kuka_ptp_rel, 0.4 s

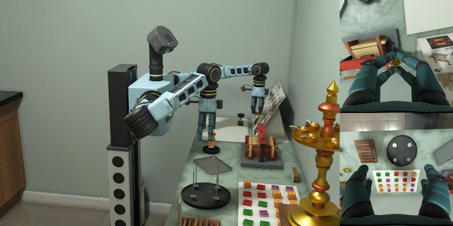R joints 134 84 -99 125 -65 115 137, 320 -328 294, 0 0 -100, 0 100 0, 112, tips 19 -66 131, 19 66 131, -19 66 131, -19 -66 131. L joints 97 52 -84 86 -86 102 115, 521 287 206, -1 -1 -100, 17 99 -1, 0, tips 19 6 130, 19 -7 131, -19 -8 130, -19 6 131. Torso joints 652. Base. Camera 441 -1689 776, -18 94 -29, 98 19 0

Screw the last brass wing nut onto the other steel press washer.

R: PTP_REL {A1 0.04, A2 0.10, A3 0.03, A4 0.08, A5 0.02, A6 0.04, A7 0.01}
L: PTP_REL {A1 -1.94, A2 -1.92, A3 -0.65, A4 -2.31, A5 -1.26, A6 -2.38, A7 3.81}
L: GRIP(0.2)
